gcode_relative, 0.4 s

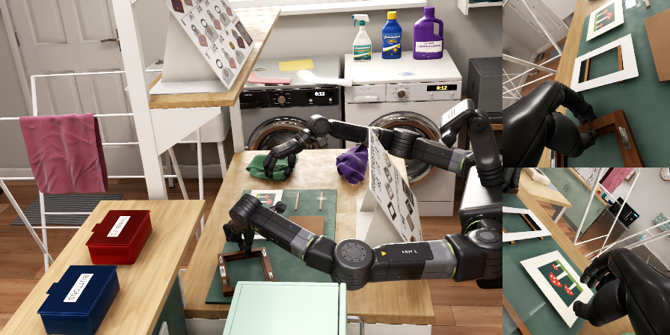R 771 -111 83, 25 21 -95, 71 62 32, 28, tips 15 25 124, 21 69 125, 4 69 125, -12 69 122, -27 71 109. L 730 246 30, 2 -3 -100, -67 74 -4, 11, tips 13 -31 123, 24 -56 125, 6 -59 125, -10 -42 56, -22 -42 51. Base. Camera 52 1511 975, 41 -81 -43, -91 -41 -9

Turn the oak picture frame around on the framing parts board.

T1 G91 G1 X0.0 Y0.0 Z0.0 A0.0 B0.0 C0.0 S28.5
T2 G91 G1 X25.1 Y25.2 Z0.2 A-0.2 B-0.4 C25.0 S0.0
T2 M100 (thumb) 1.5 -0.1 0.0
T2 M100 (ring) -0.9 -0.8 0.2
